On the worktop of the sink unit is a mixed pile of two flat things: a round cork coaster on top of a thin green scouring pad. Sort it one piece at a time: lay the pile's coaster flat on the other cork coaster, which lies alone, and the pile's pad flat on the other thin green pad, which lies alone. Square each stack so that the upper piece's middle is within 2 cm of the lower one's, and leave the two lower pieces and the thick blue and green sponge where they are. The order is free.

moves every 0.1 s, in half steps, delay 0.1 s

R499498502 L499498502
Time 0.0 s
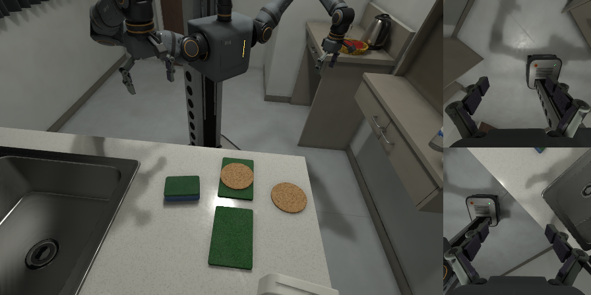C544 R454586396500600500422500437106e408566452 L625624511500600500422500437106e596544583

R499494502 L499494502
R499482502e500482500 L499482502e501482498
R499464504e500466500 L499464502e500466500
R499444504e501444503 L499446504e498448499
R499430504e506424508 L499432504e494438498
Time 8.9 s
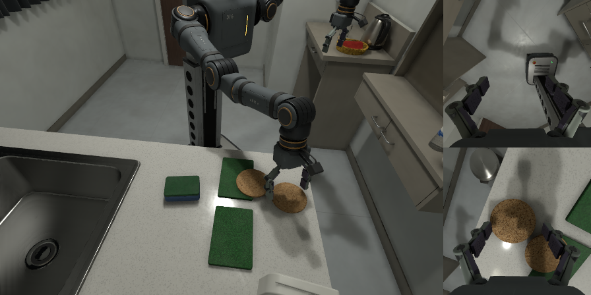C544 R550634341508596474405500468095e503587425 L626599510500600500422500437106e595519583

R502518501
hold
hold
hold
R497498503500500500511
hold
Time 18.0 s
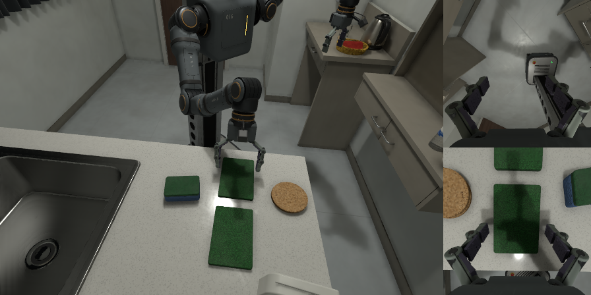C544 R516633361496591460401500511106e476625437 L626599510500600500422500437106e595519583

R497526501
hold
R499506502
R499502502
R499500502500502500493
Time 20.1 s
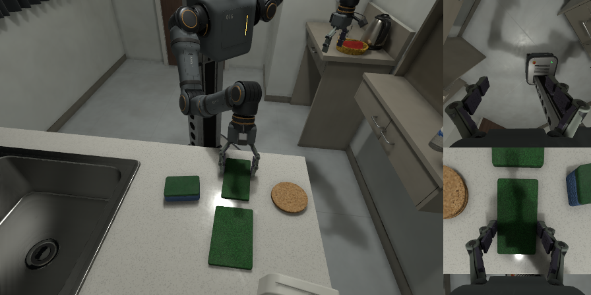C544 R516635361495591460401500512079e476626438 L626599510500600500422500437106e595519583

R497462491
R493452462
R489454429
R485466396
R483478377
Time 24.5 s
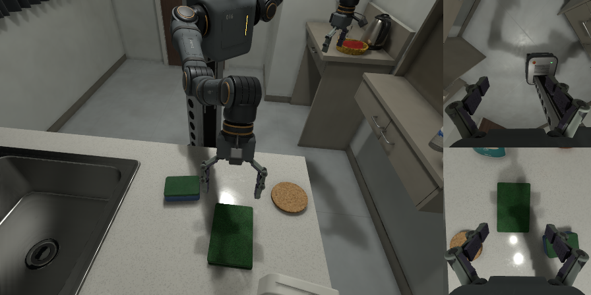C544 R508612327495591459401500511106e483594419 L625599510500600500422500437106e595519583

hold
hold
hold
hold
hold
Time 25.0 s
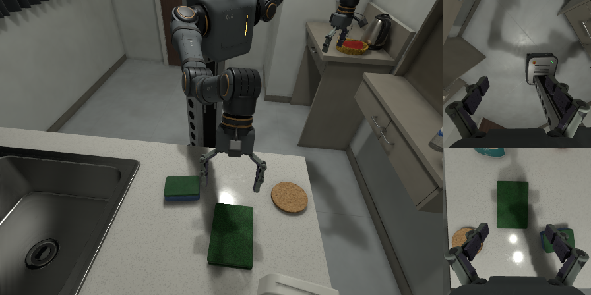C544 R508611328495591460401500512106e483594419 L626599510500600500422500437106e595519583

hold
R499500502
hold
hold
R497498501
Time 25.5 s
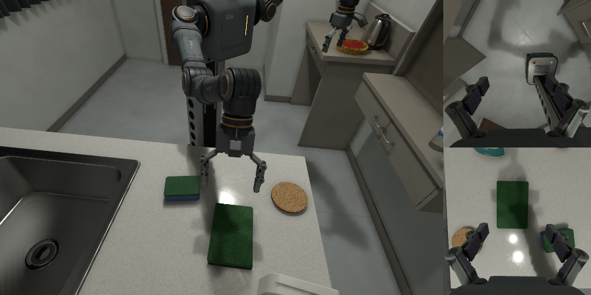C544 R508611328495591460401500512106e483594419 L626599510500600500422500437106e595519583

hold
hold
hold
hold
hold
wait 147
done
